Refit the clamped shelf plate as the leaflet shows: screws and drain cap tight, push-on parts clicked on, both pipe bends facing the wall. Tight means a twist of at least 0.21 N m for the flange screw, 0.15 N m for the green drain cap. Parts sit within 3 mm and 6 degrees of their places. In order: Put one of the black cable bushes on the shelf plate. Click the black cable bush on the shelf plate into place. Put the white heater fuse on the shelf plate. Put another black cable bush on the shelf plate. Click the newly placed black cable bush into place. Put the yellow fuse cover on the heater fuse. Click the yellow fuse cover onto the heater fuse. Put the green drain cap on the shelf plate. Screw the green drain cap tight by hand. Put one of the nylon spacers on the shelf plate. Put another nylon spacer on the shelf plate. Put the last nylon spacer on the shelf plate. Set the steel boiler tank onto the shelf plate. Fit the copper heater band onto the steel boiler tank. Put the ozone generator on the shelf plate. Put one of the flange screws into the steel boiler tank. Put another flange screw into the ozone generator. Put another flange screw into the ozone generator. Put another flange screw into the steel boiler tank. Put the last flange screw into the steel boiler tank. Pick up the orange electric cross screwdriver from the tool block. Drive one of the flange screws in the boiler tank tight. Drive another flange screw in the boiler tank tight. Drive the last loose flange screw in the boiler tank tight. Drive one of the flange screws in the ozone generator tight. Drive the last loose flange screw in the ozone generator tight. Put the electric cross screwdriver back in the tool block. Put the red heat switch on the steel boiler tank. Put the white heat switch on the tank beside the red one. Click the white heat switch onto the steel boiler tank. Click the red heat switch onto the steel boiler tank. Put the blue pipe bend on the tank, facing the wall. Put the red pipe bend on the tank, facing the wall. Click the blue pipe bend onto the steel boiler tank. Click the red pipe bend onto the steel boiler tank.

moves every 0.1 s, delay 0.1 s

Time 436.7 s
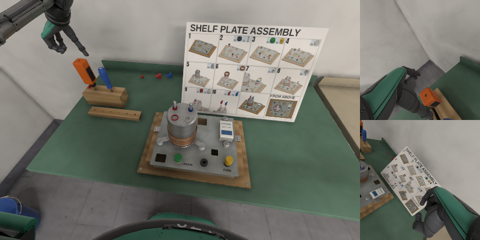C552 R593536319501600501478500598010t518529607i517565608m506544574r490540566l478539559e623546240 L391572393504599510596499472096t515510624i523395625m506397626r489460578l479461582e400536297 E508548

Lr500500498l500499493
L500498500t500498501i500503501m500502500r500499496l501499496
L497489498500501500500t500493502i500509501m500508500
L493477495499502500500t500488501i500511500m500511499
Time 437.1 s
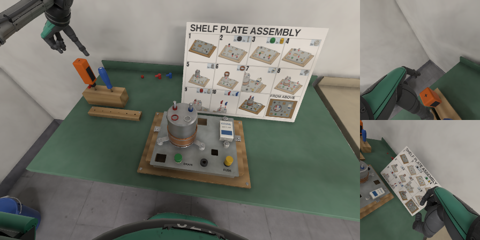C552 R593536319501600501478500598010t518529607i517565608m506544574r490540566l478539559e623546240 L391572393504599510596499472096t515512623i523396625m506395626r490460569l478461560e400536297 E508548

L489464493499503501500t500487500i500509499m500511499
L487456491498503501500t500491499i500509499m500512500r500500499
L485451490498503501500t500491500i500512500m500513501
L484450490498503501500t500488500i500513500m500512500
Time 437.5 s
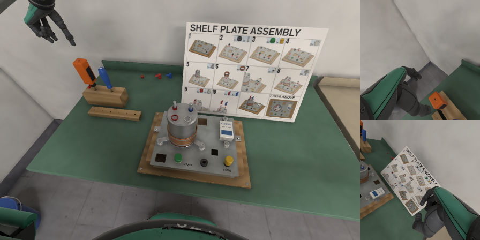C552 R593536319501600501478500598010t518529607i517565608m506544574r490540566l478539559e623546240 L387559390504600509595499468072t515497624i523410625m506409625r490460567l479461559e398531296 E508548

L486453491498503501500t500487500i500512500m500512500e500479497
L488459492498503500500t500490500i500512500m500512500
L491470494t500490500i500505500m500510500
L494480497499501501500t500492500i500505500m500505500
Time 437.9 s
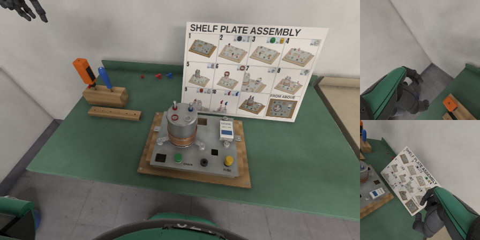C552 R593536319501600501478500598010t518529607i517565608m506544574r490540566l478539559e623546240 L381539386504600506593499464042t515483624i523426625m506425625r490460566l479461559e398523295 E508548

L497490499500501501500t500499500
Lt501492498i500508499m500506498r500499498l500500499
Lt500500499i501500500m500501500r500499500l500500501
Lt500491498i500503499m500504499r500500499l500500499
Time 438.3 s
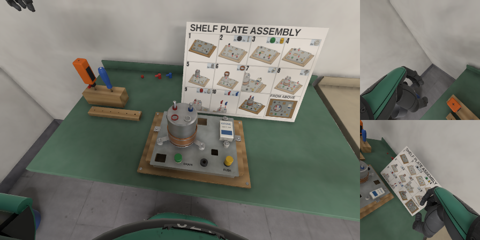C552 R593536319501600501478500598010t518529607i517565608m506544574r490540566l478539559e623546240 L380534385503600505593499462029t515477624i523432625m506431625r490460566l479461559e398520295 E508548

R500500500 L500501500t499501501i500497501m500498501r500500501l500500501
R500504500 L500505500e501508502
R500511501e502508498 L500511500499500500500e502519505
R500518501e502515498 L501519501e503529507
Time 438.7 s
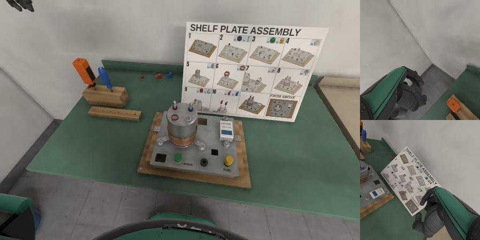C552 R593536319501600501478499598010t518529607i517565608m506544574r490540566l478539559e623546240 L380534385503600506593499462027t515474624i524432626m506432625r490459566l478461559e398521295 E508548

R501524501e502519497 L501525502e501534507
R501525501e502520497 L500526502e499534506
R500525500e502521499 L499525500e499534506
R500521500e502521501 L500522499e500531506
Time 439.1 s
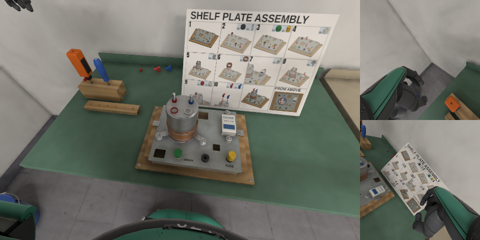C553 R593538317501600500478500598010t518529607i517565608m506544574r490540566l478539559e624545236 L379536383503600505593499462028t515475624i524431626m506431625r490459566l478461560e398526295 E508548

R500518500e502519502 L501519500e500527505
R500518499e502519502 L500519500e500526506
R500520499e502520502 L500519500e500528506
R500520500e502521502 L500520500e500529507
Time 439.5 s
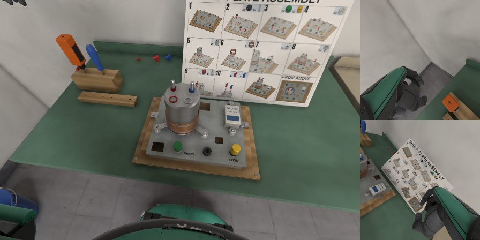C555 R592537313501600501478500597010t518529607i517565608m506544574r490540566l478539559e624544233 L379535379503600505593499462028t515475624i524431626m506431625r490459566l478461560e398529294 E508548

R500520500e502521503 L500520500e500530507
R500520499e502523503 L500521499e501531507
R500519499e502522503 L500518499e501529507
R500517499e502520504 L500516499e502528508
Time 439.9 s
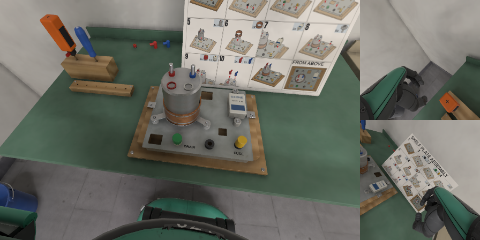C558 R592535309501600501478500597010t518529607i517565608m506544574r490540566l478539559e625543229 L378534375503600505593499462028t515475624i524431626m506431625r490459566l478461560e397532292 E508548

R500513498e503518504 L500513498e504528510
R500507498e503511503 L500507498e505523510
R500501498e502503500 L499500498e505511506
hold
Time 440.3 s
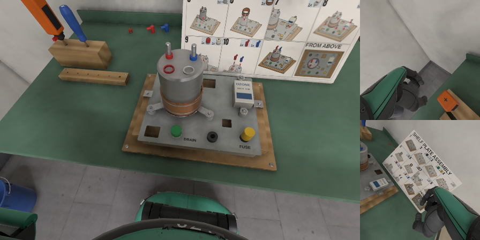C561 R591530304501600501477500597010t518529607i517565608m506544574r490540566l478539559e625539226 L377529369503600505593499462028t515475624i524431626m506431625r490459566l478461560e397532291 E508548

hold
R500502500500500500500
hold
R500501501 B501501498
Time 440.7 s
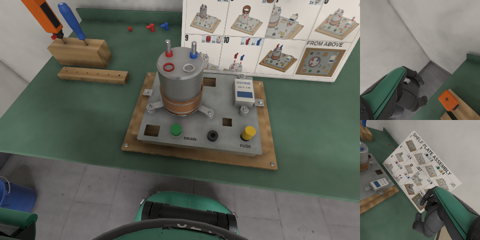C560 R591530304501600501477499597010t518529607i517565608m506544574r490540566l478539559e625539226 L377528369503600505593499462028t515475624i524431626m506431625r490459566l478461560e398533292 E508548

B504503488
L500500500 B508506472
B513509456
L501501502500500500500 B517512444
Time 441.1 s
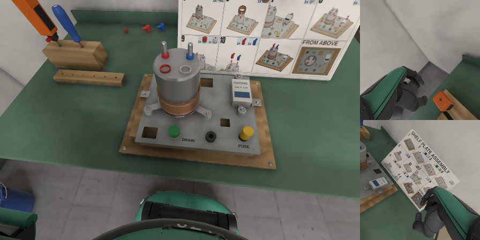C560 R591530304501600501477499597010t518529607i517565608m506544574r490540566l478539559e625539227 L377528369503600505593499462028t515475624i524431626m506431625r490459566l478461560e398533292 E508548

B520515435
B522516430
B522515429
L500500500 B521514433
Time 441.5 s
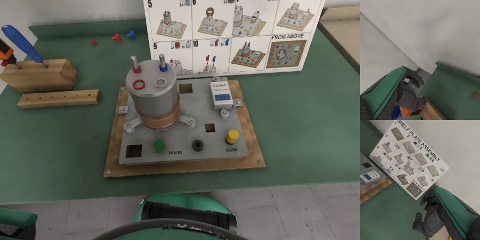C561 R591530304501600501477499597010t518529607i517565608m506544574r490540566l478539559e625539226 L377528369503600505593499462028t515475624i524431626m506431625r490459566l478461560e398533291 E508548

B518512440
B514510452
B510507467
B505504484
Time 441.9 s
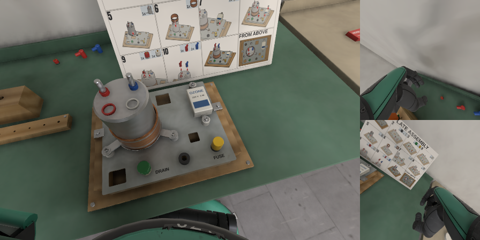C561 R591530304501600501477500597010t518529607i517565608m506544574r490540566l478539559e625539226 L377528369503600505593499462028t515475624i524431626m506431625r490459566l478461560e398533291 E508548

hold
hold
hold
hold
